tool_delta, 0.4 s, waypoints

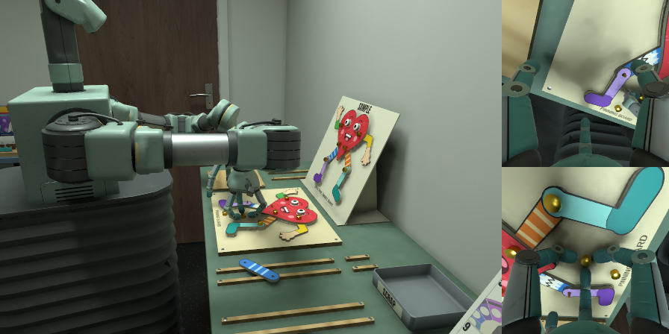R -23 474 949, 0 100 0, -96 0 27, 27, tips 0 -22 132, 19 11 132, -19 11 132. L -68 432 1078, 5 100 -2, 92 -5 -38, 142, tips 0 80 147, 69 -40 147, -69 -40 147. Base. Camera 477, 0 32 95, 100 0 0

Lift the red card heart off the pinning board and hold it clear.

R507502454500500501499t500500501i499500500m500500501 L501502500500500498500t500500499i500500500m499500500 B500500500
